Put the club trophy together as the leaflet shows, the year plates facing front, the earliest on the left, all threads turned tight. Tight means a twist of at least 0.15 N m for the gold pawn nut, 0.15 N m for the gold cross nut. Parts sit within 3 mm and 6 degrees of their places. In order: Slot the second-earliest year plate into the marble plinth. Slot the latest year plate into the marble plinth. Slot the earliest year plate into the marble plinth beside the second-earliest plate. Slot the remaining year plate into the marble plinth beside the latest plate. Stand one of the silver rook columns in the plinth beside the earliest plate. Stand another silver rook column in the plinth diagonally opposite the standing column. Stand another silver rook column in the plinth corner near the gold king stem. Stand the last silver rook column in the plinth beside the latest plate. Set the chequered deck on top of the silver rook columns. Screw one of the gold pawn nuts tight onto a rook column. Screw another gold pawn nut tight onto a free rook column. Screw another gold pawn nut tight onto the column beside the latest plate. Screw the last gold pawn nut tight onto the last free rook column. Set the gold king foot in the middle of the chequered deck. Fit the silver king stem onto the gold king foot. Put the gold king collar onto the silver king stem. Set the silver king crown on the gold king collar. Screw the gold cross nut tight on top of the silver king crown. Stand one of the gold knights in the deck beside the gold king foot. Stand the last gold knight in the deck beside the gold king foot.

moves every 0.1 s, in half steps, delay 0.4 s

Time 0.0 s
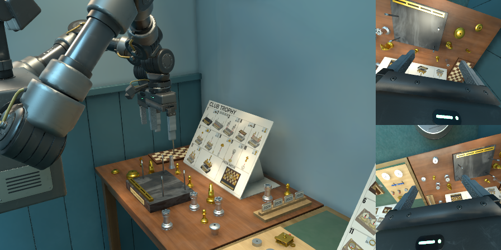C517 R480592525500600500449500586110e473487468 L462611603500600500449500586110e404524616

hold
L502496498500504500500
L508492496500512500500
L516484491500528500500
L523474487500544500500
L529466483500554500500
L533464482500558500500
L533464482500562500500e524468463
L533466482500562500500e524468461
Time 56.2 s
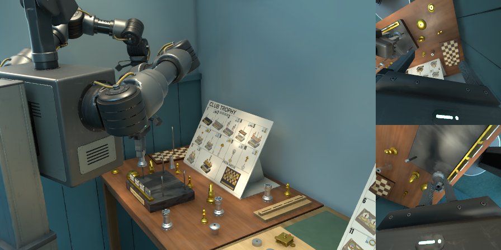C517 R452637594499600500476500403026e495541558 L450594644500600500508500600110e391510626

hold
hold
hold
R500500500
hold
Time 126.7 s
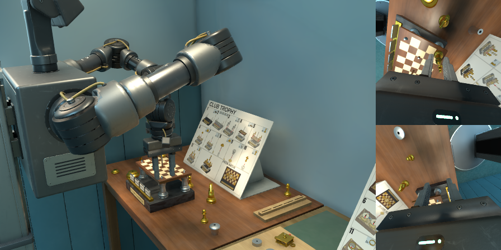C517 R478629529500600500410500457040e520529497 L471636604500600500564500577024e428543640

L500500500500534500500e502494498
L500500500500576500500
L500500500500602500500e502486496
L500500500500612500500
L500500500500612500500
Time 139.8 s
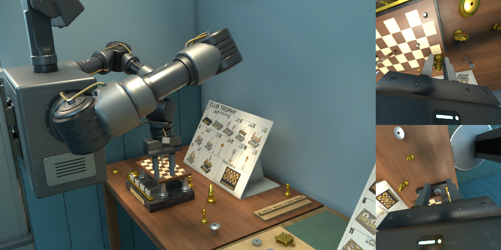C517 R478629529500600500410500457040e520529497 L471641605500600500496500600024e429546640

L500500498500594500500
L500500500500608500500e504488496
L500500500500612500500
L500500500502614500500
L500500500500614500500e504482494
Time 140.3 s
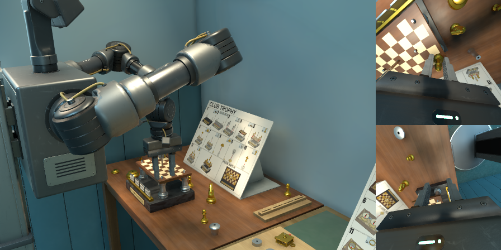C517 R478629529500600500410500457040e520529497 L471642605500600500532500595023e429546640

L500498500500604500500
L500498500500586500500
L500498500500558500500
L500498500500528500500
hold
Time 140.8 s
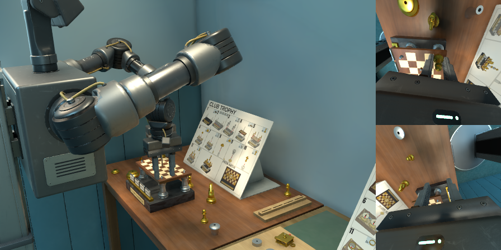C517 R478629529500600500410500457040e520529497 L471642604500600500597500525024e431543639

L502498500500502500500
hold
hold
L502498500500516500500
L502498500500532500500
L502500500500548498500
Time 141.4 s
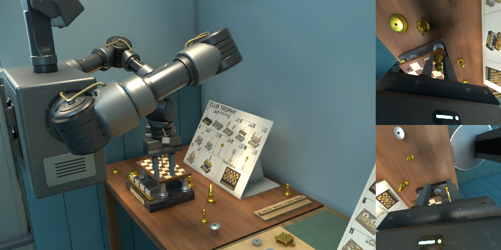C517 R478629529500600500410500457040e520529497 L471642604500600500600500491024e431541639

L502500500500556498500
L500500500500552500500
L500500498500542500500e504490496
L500500498500524500500
L500500498500510500500
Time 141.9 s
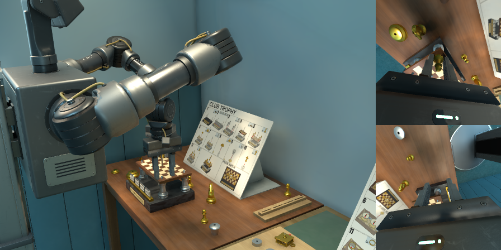C517 R478629529500600500410500457040e520529497 L471642605500600500594500466024e431541638

hold
hold
L502500500500502500513
hold
hold
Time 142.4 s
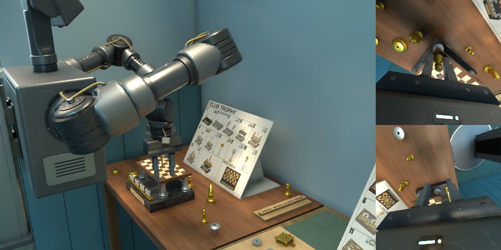C517 R478629529500600500410500457040e520529497 L471642604500600500583500444024e431540638

hold
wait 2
R504500492500508500500 L498486500
R511500479500516500500 L500468500
R522498461502530500500 L502442498
R530498447502544500500 L506426494500502500500
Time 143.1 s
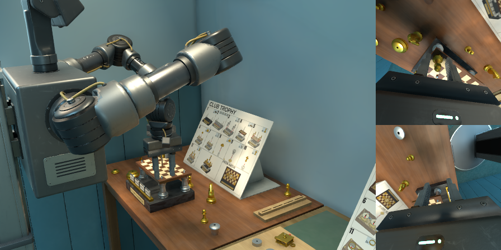C517 R478629529500600500410500457040e520529497 L471642604500600500583500444037e431540638

R535498438500550502500 L535436480500506500500
R533500440500548502500 L566462465500510500500
R528500453500538500500 L586490454500510500500e573490441
R519500471498524500500 L588510454500510500500
R507500488 L578534460500510500500
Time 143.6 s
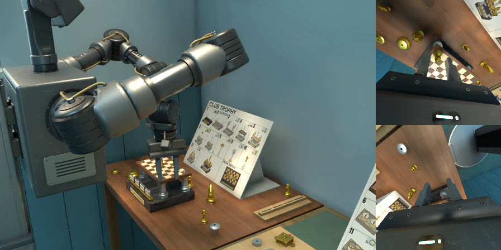C517 R483628522500600501403501476040e525529489 L471631604500600500582500443037e429533637

R500500496500504500500 L565556467500510500500
L541576480500510498500
L522582489500510498500
L506566498500508498500
L500542500
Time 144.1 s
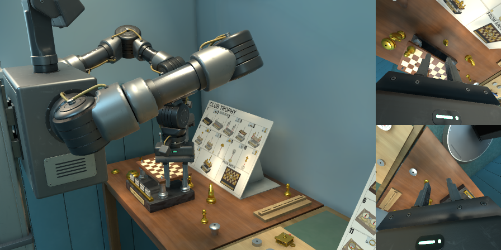C517 R489628512500600500400500505040e530529478 L491629594500600500577500436037e445532624

L498520502
R498498500 L498508500502500500500
hold
hold
hold
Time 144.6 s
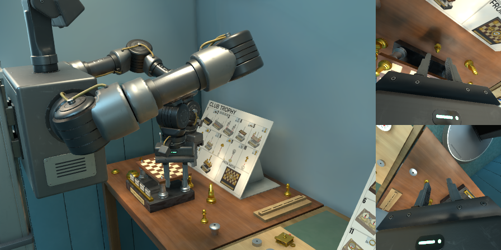C517 R488628512500600500400500505040e530530478 L497647591500600500572500431037e453545620

hold
hold
R500500500 L498516500
L498536500498502500500
L498558500e510534494
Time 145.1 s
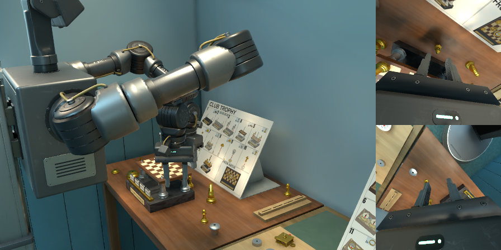C517 R488628512500600500400500505040e530529478 L497647591500600501572500431037e453545619

L500566500e512540491
L500552498e508536496
L500534498500500500463
L500516500
hold
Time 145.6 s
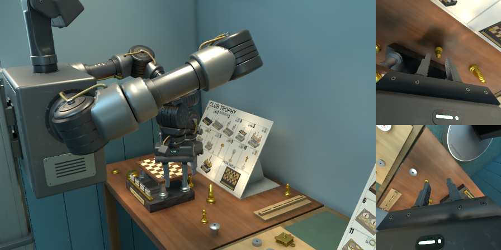C517 R488628512500600500400500505040e530530478 L497656591500600500571500430037e454550619

hold
hold
hold
L500498500
L500486500500498500500
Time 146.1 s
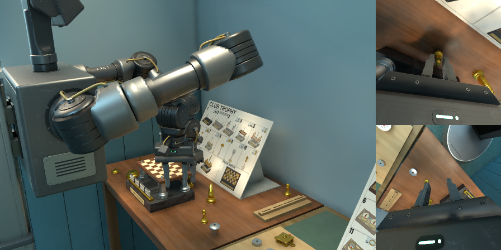C517 R488628512500600500400500505040e530530478 L497662591500600500571500430015e456556618

L500468500500494500500
L500438500500482500500
L500412498500468500500
L497398488500458500500
L493398474500452502500
L490410446500448502500e501444482
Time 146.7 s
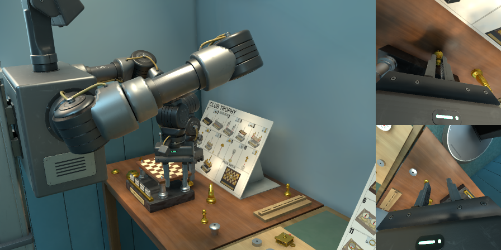C517 R488628512500600500400500505040e530529478 L497658591500600500574500433013e454551619

L486430421500448502500
L484456405500452500500
L484476405500454500500
L489498434500462502500
L497514470498474502500
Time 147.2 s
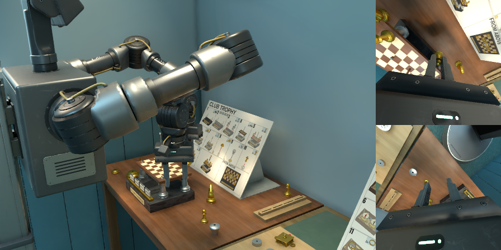C517 R488628512500600500400500505040e530530478 L496635585500600500593500464013e452539619

L500514490498486500500
hold
hold
hold
hold
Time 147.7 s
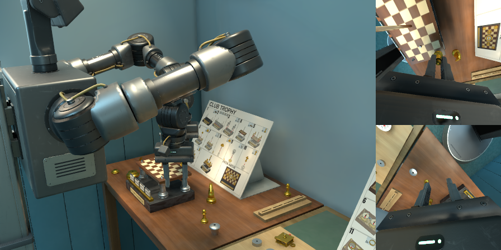C517 R488628512500600501400500505040e530529478 L493630566499600500600501499013e458538611

hold
hold
hold
hold
hold
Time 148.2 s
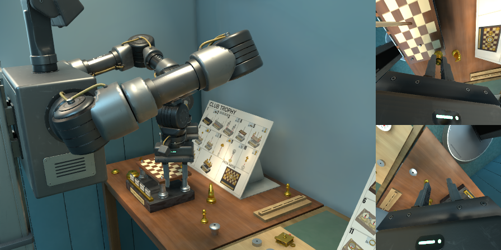C517 R488628512500600501400500505040e530530478 L493631566500600500600500501013e458538611

hold
L500502500
L500506500
L500510500
L502512500
L502512500
L500512500
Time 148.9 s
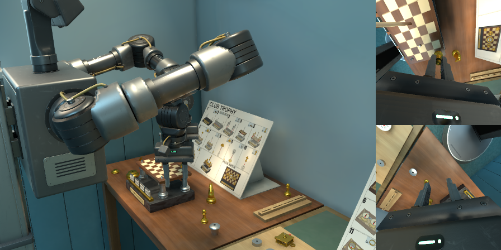C517 R488628512500600500400500505040e530530478 L493631566500600500600500501013e458538611

L500510500
L500510500
L500510500
L500500500
L502492500
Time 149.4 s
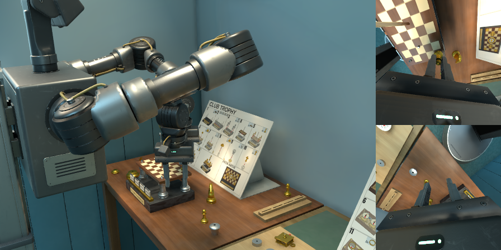C517 R488628512500600500400500505040e530530478 L493634566500600500600500501013e459541611

hold
hold
hold
hold
hold
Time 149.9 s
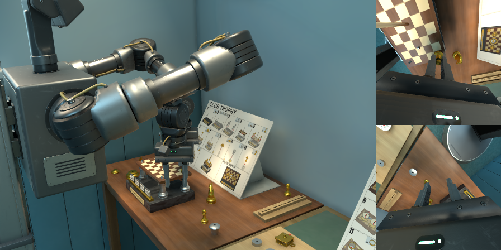C517 R488628512500600500400500505040e530530478 L493635566500600500600500501013e459542611

hold
hold
L500498500
L500496500
hold
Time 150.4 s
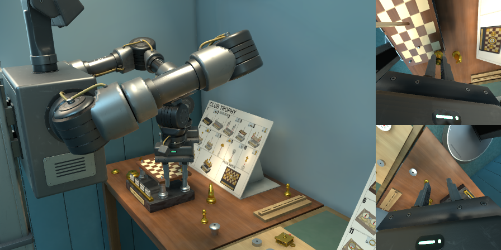C517 R488628512500600500400500505040e530530478 L493634566500600500600500501013e459541611

L500500500
L500506500
L500508500
L500510500502500498500
L502512500
L502514500500500500500
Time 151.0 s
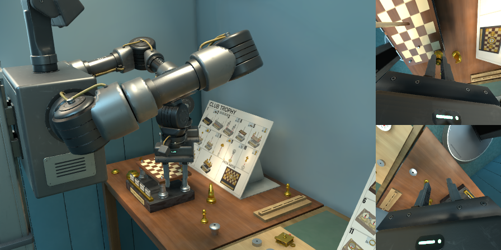C517 R488628512500600500400500505040e530530478 L493634566500600500600500501013e459541611

L502500500500500500500
hold
hold
hold
hold
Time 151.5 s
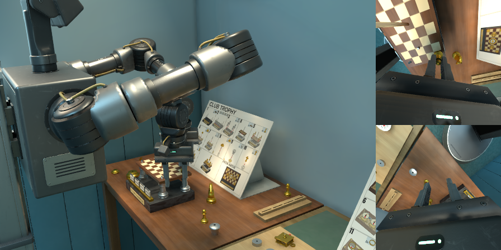C517 R488628512500600500400500505040e530530478 L493635566500600501600500501013e459542610

hold
L504500500500526500500
L504500500500558500500
L504500500500586500500
L504500500500604500500
L502500500500612500500e501476488
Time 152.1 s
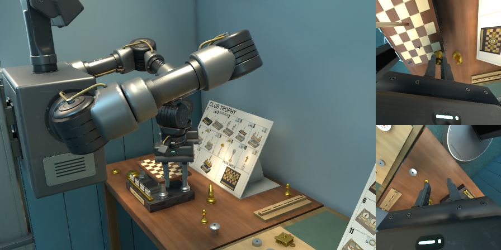C517 R488628512500600500400500505040e530530478 L493635566500600501600500499013e459542610

L502500500500616500500
L504500500500616500500
L504500500500614500500
L504502500500616500500e501476486
L504502500502614498500
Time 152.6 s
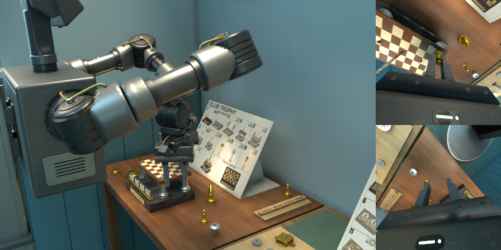C517 R488628512500600500400500505040e530530478 L493635566500600500566500425013e459538609

L504502500502616498500
L504502500500616500500
L504502500500616500500
L504502500500614500500e501476482
L504502500500614500500
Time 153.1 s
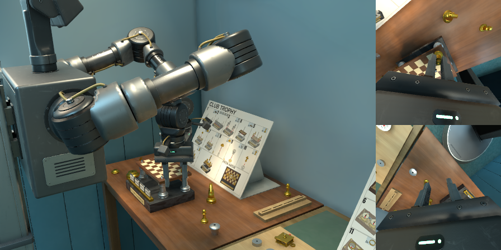C517 R488628512500600500400500505040e530530478 L493635566500600500470500405013e459533606

L504502500500616500500
L504502500500614500500e500492496
L504502500500614498500
L504502500500614500500
L504502500502608500500
